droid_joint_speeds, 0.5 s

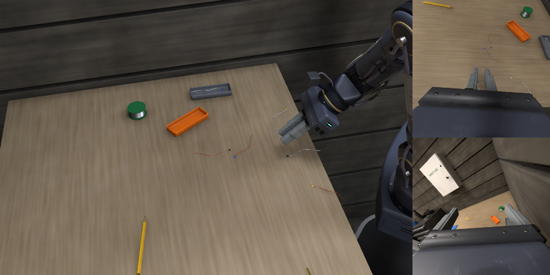R joints -7 -3 0 112 80 42 96, 465 -68 351, 58 81 -7, 73 -55 -41, 110. L joints -34 12 -4 141 94 -58 132, 374 217 63, 58 44 -68, 61 -79 1, 14. Torso joints 381. Camera 3 1052 903, 43 -60 -68, -84 -54 -5

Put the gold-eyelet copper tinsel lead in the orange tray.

[0.00, 0.00, 0.00, 0.00, 0.00, 0.00, 0.00, 0.00, -0.06, -0.19, 0.03, 0.17, 0.51, -0.34, 0.28, 0.87, 0.000]
